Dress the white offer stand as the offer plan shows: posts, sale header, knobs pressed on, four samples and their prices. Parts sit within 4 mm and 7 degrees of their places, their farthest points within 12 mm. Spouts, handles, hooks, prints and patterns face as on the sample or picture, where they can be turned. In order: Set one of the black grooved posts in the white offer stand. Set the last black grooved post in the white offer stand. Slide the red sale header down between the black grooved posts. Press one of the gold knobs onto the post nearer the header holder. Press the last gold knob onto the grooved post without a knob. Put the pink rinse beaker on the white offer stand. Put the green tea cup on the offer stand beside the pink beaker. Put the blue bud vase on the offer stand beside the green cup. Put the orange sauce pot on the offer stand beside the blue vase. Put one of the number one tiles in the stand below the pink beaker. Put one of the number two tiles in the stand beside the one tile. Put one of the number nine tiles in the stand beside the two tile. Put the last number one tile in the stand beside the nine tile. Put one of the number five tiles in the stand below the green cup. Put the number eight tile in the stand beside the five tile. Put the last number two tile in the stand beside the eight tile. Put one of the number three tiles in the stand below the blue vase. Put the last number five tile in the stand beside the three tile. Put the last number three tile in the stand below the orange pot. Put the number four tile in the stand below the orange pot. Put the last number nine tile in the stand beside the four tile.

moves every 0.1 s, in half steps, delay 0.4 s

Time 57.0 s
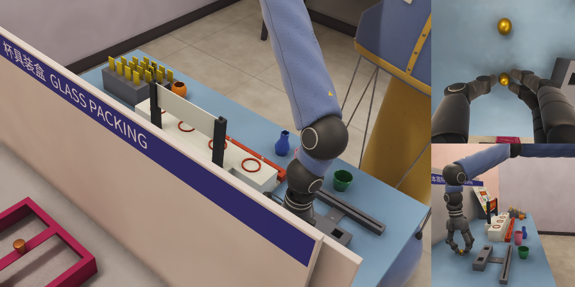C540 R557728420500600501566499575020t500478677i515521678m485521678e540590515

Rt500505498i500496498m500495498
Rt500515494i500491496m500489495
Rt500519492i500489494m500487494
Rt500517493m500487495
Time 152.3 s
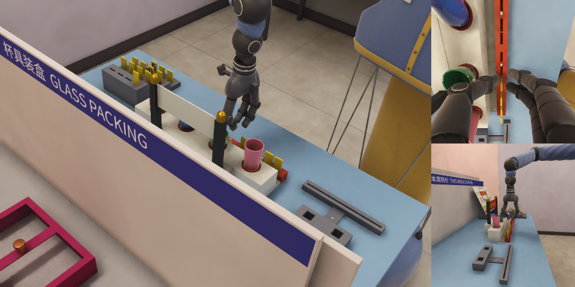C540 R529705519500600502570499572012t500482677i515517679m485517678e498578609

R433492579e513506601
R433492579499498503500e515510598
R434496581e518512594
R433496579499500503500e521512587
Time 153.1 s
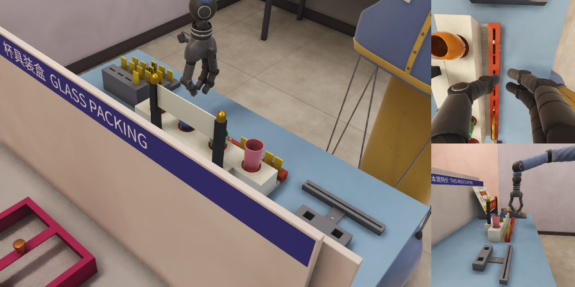C540 R499702554498600499568502574012t500482677i515517679m485517678e503577654

R433504579498498504500e528516567
R437506574e525518559
R443508568e520520546
R459508552499498503500e515518533
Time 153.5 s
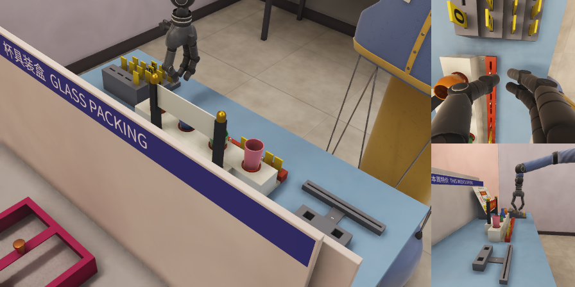C540 R483702572497600498567503574012t500482677i515517679m485517678e508580672

R474510531e508512518
R490506515
R499500503
hold
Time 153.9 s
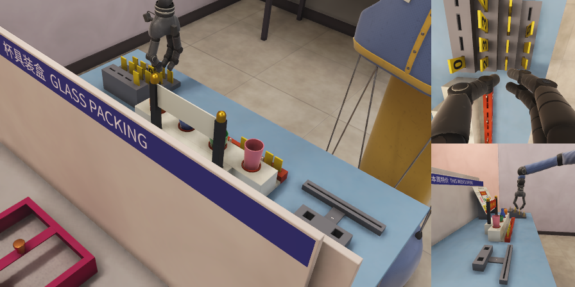C540 R470704588497600496566505575012t500482677i515517679m485517678e514583685

hold
R502510499
R502524499
R503528501
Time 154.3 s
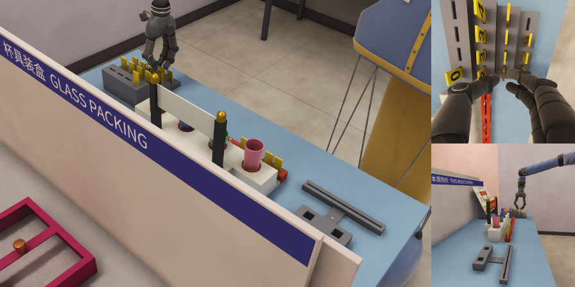C540 R467706591496600496565506575012t500482677i515517679m485517678e515585687

R504524500t500505500i500494500m500495500
R503514498t500506500
Rt500506500i500493500m500494500
Rt500506499i500493499m500494499
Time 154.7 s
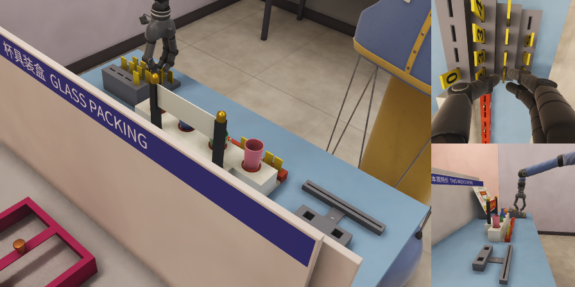C540 R467709591496600496565506575012t500482677i515517679m485517678e515586687

R503494501t500501499i500498499m500498499
R503484501t500505498i500496498m500497499
R503472498t500509496i500493497m500495498
R507462496t500512495i500491496m500493497
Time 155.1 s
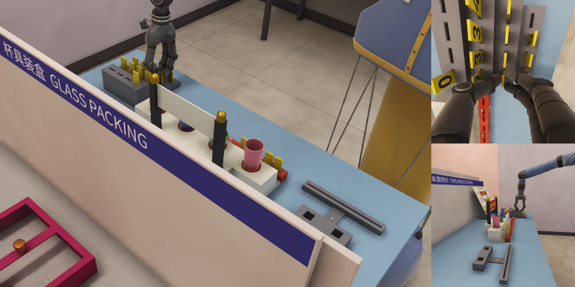C540 R467712591496600496565506575002t500487677i515512679m485512679e514587686

R512458488t500510495
R526464473499500503500t500510496m500492497e499484494
R544472456e493486483
R560480440497500502500e488490472
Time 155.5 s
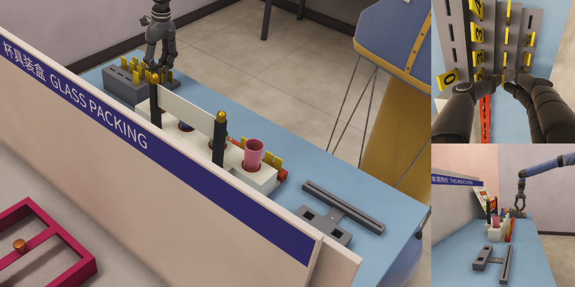C540 R467709591496600496565506575000t500488677i515511679m485511678e515586687

R567484428497500502500e486488471
R571488426497500502500e481492460
R572494425497500502500e479494457
R572498425495500503500e480494454
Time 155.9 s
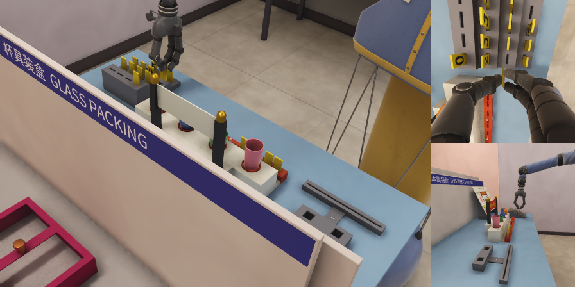C540 R474702584494600495565508575000t500489676i515510678m485511678e515583686

R572498425495500503500
R573500427495500503500
R572502425495500503500
R572502425495500503500e478496430
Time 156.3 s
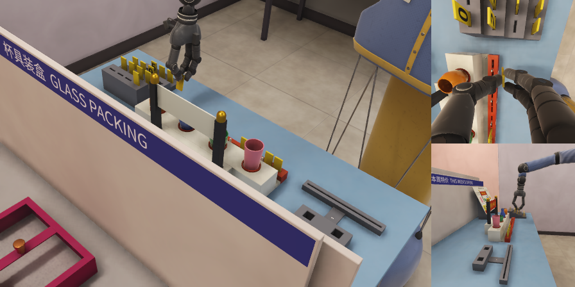C540 R489701567491599492565511575000t500489676i515510678m485511678e510580676

R572504425497500502500e477494425
R572504425497500502500e479496417
R571508426495500503500e482502418
R572510425495498503500e484506412
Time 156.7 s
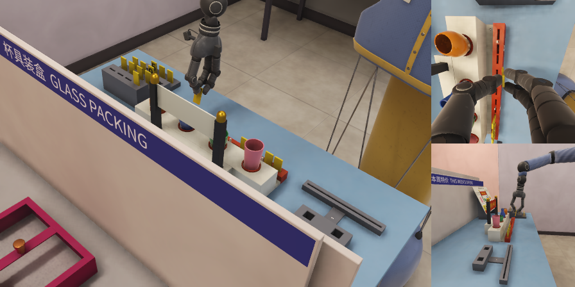C540 R504702551489599489565516574000t500489676i515510678m485511678e505579663

R572512428495498503500e486510409
R566512434497500502500e490512411
R557514443497500502500e494510422
R541514460497500502500t500509496m500491496
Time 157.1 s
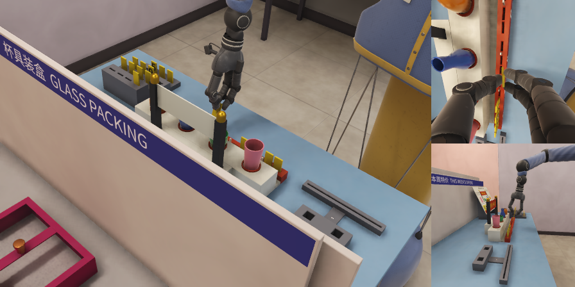C540 R519704534486598486565519574000t500489676i515510678m485511678e500577643

R524512477
R511506491
hold
hold
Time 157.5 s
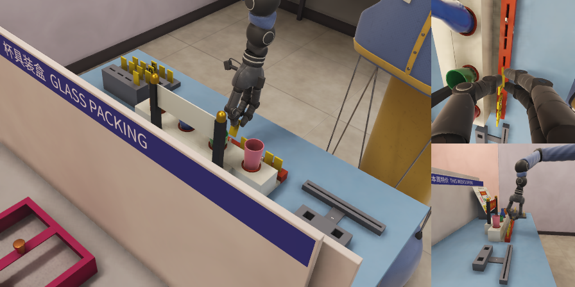C540 R531707521484597484564522574000t500489676i515510678m485511678e498578622

R503498498
hold
hold
hold
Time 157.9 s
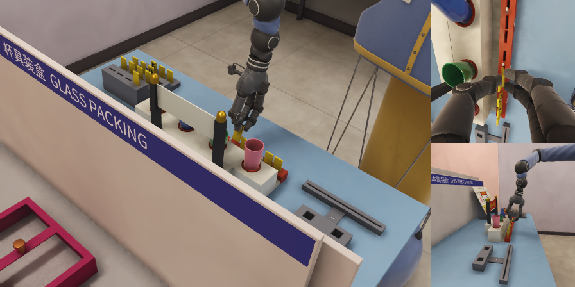C540 R533709519484597484564523573000t500489676i515510678m485511678e497579617

R503504501498502501500
R502508499497506499500
R502510499499506498500
R503508498500504500500
R504508500500504500500
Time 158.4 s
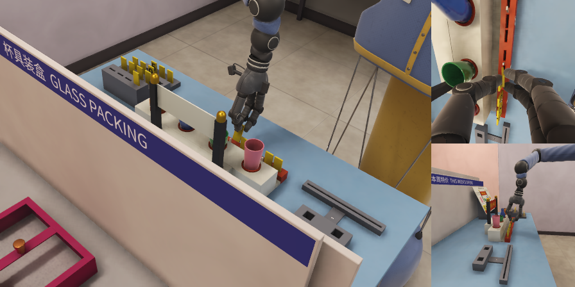C540 R533709519484597484564523573000t500489676i515510678m485511678e497580617

R504508500
R503510501
R502510499
R500506496
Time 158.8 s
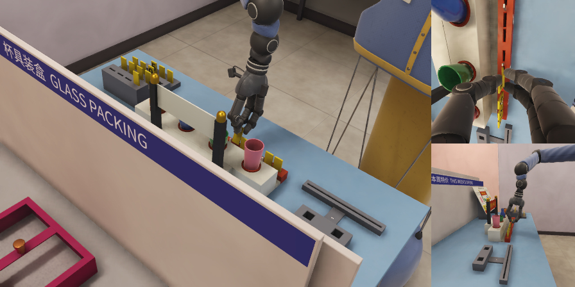C540 R533711518484597483567523571000t500489676i515510678m485511678e497582617

R496500493
R495500491
R495502491
R498504492
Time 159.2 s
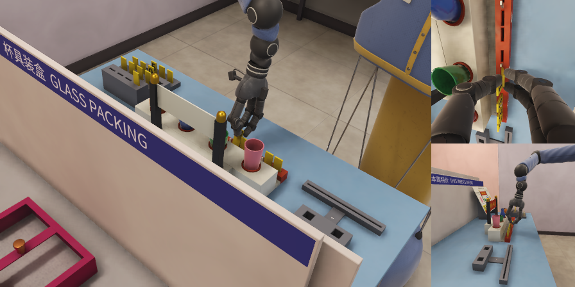C540 R533714519484597483568523570000t500489676i515510678m485511678e497584616

R499506494
R500506496
R501502497
R501500497498500501500
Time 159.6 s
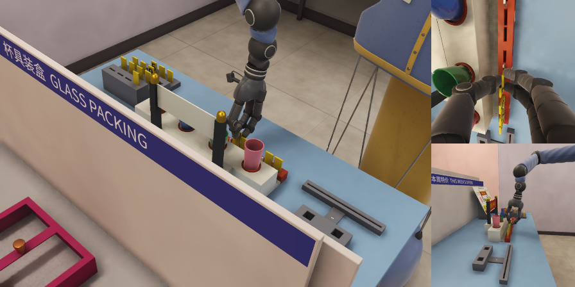C540 R532715517484597483568523570000t500488677i515510678m485511678e497584616

hold
hold
hold
R503498498t500508497i500495498m500494498
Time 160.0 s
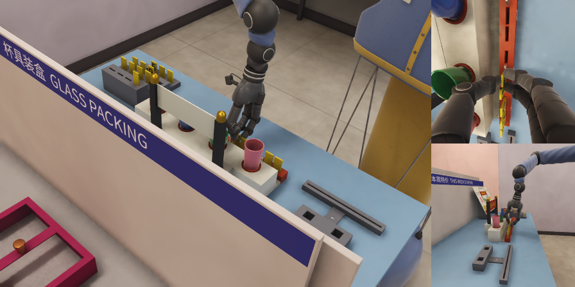C540 R531716516484597483568523570000t500488677i515510678m485511678e496585615

R503496498t500503499i500498499m500498499
Rt500499500i500501500m500501500
R503494501t500498500i500502500m500502500
R504484502t500497500i500503500m500503500
R502474503t500496500i500504500m500504500e503480510
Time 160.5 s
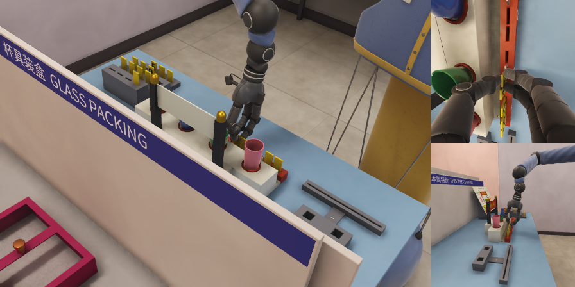C540 R531716516484597483567523570000t500488677i515510678m485511678e496586615

R500466507t500496499i500505500m500504500e503478517
R493462516502500499500e503478533
R477466536
R462474557503498498500
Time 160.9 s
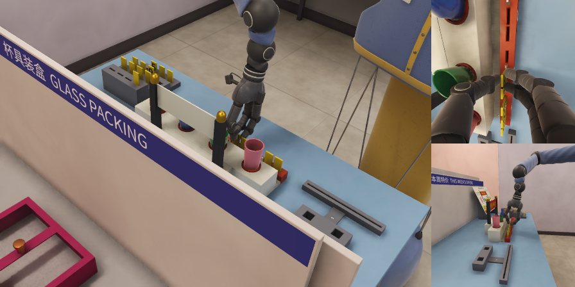C540 R531715516484597483567524570005t500485677i515512678m485513678e497585616

R451478570503498498500
R446484578503498498500e512500609
R444488579503500498500e517500604
R444492579505500497500e519504600
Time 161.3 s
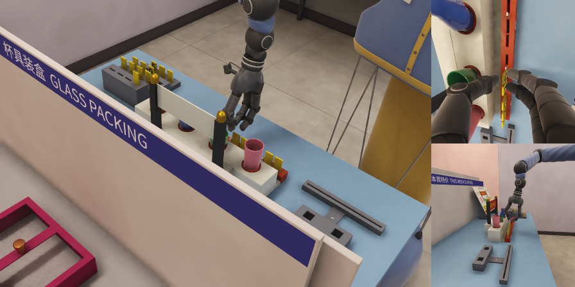C540 R529708521484597483568523570013t500481676i515517678m485517678e498580623

R443496582505498497500e523512602
R443496582503498498500e526516600
R444496583503500498500e528514592
R443498582505500497500e529512585
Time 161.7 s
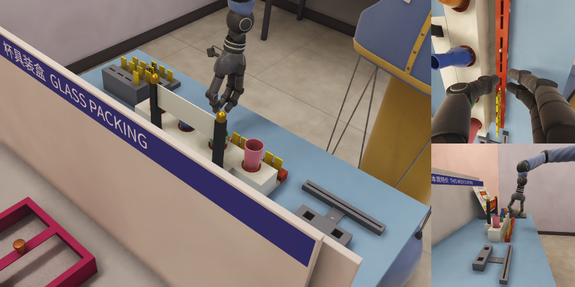C540 R517705537486598485567520571013t500481676i515517678m485517678e500579645

R442498580506498499500e528516576
R442500580504498500500e530518571
R443502582503500498500e531518570
R443502582505500497500e529518562
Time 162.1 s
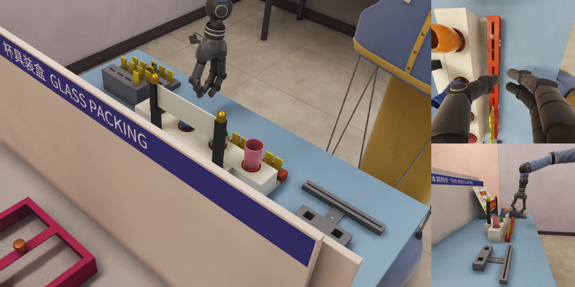C540 R504704556489599488567516573013t500481676i515517678m485517678e506581666

R445502581e529516553
R444504579504498500500
R444506579504498500500
R444508579505500497500
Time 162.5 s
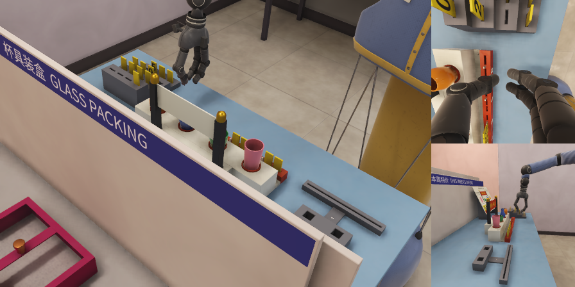C540 R491705574492599490567513574013t500481676i515517678m485517678e513584683

R448510574505500497500e517512529
R456512563504498500500e514510524
R471510545e509508516
R485510525503500501500
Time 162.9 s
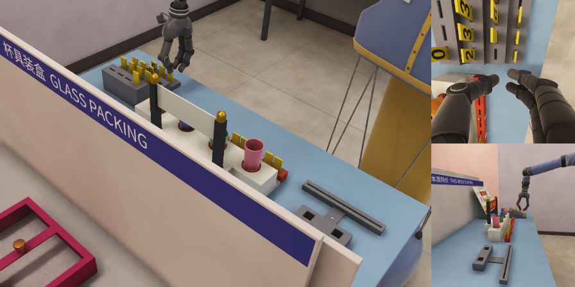C540 R479707592494600493566509575013t500481676i515517678m485517678e519588695

R496504509
hold
R502496499
hold
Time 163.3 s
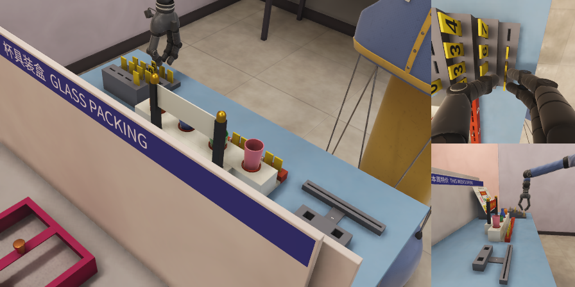C540 R469710606496600495565506575013t500481676i515517678m485517678e523590700

R502498499
R502508499
R502520499
R503526501
R504524500t500504500i500496500m500496500e498526501
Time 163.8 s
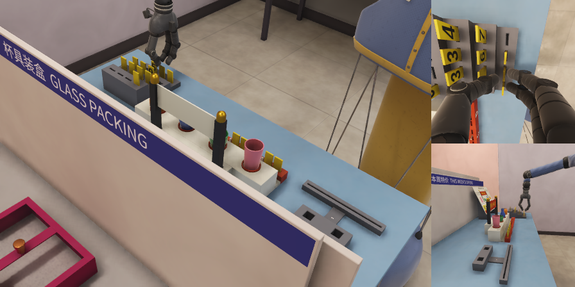C540 R468711607496600496565506575013t500481676i515517678m485517678e523590700

R504514500t500505500i500495500e499524498
R503504501i500495500m500495500e499512498
Rt500505500i500495500m500495500
Rt500505500i500495500m500495500
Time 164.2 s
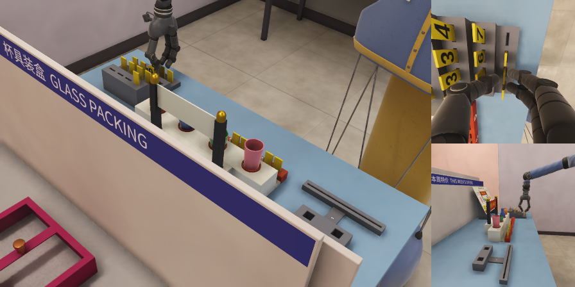C540 R468715607496600496565506575013t500481676i515517678m485517678e522591699

Rt500499500i500495500m500495500
R502496499t500503499i500497499m500498499
R502486499t500507496i500495497m500496497
R502472499t500512495i500494497m500495497
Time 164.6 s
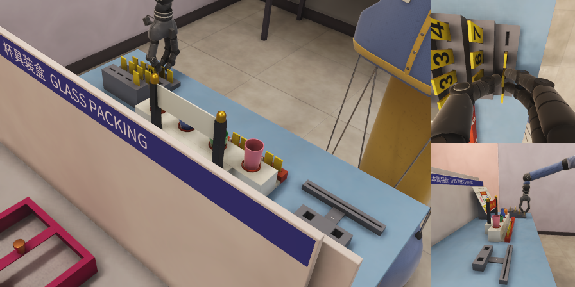C540 R468717607496600496565506575003t500486677i515512678m485512678e522594699

R501452495t500510496i500494497
R499440487i500493497m500494498
R501434474502500499500m500493498
R506432459
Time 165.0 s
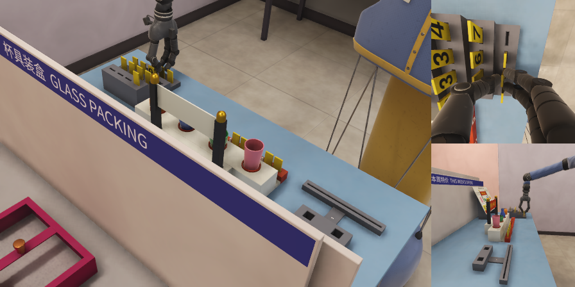C540 R468717607496600496565506575001t500486677i515510678m485510678e522594699

R519440445503500498500e477468460
R531448431e472464449
R543460419
R553472416502500499500
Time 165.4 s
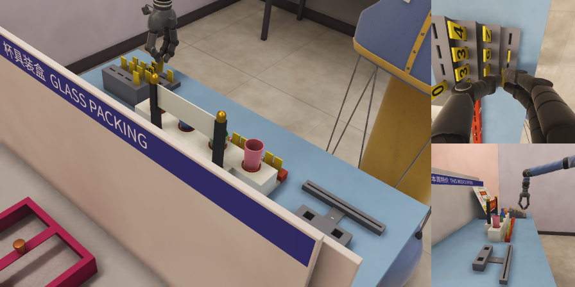C540 R467705604496600496565506575000t500488676i515510678m485511678e522591699

R558484417503500498500
R560492416e468482429
R561498414501500497500e471468427
R562502415501500497500e473462423
